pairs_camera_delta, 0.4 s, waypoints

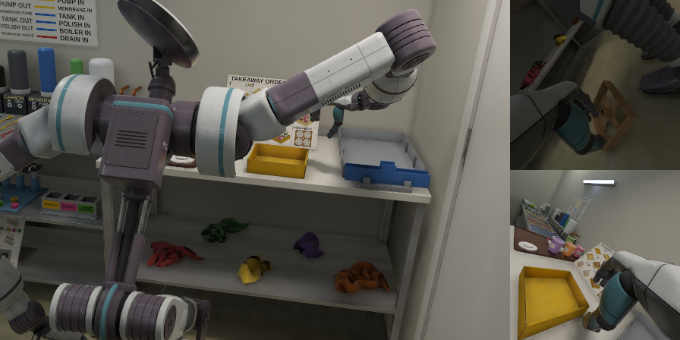R 247 -163 1791, -33 71 62, -52 -68 51, 74, tips 21 11 153, 30 105 154, 6 105 155. L -644 650 1694, -16 87 46, -83 14 -54, 41, tips 22 -27 154, 30 -89 155, 6 -88 155. Base. Camera 1452, 6 -93 -35

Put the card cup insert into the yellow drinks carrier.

R: position x=-1 y=+3 z=+1 rotation rx=+0.0 ry=-0.1 rz=+0.0 grip=+1 thumb thumb_x=+0 thumb_y=+0 thumb_z=+0 index index_x=+0 index_y=+0 index_z=+0 middle middle_x=+0 middle_y=+0 middle_z=+0 | L: position x=+0 y=+5 z=+5 rotation rx=+0.4 ry=+0.3 rz=+0.0 thumb thumb_x=+0 thumb_y=+0 thumb_z=+0 index index_x=+0 index_y=+0 index_z=+0 | base forward=+0 left=+0 turn_left=+0.0
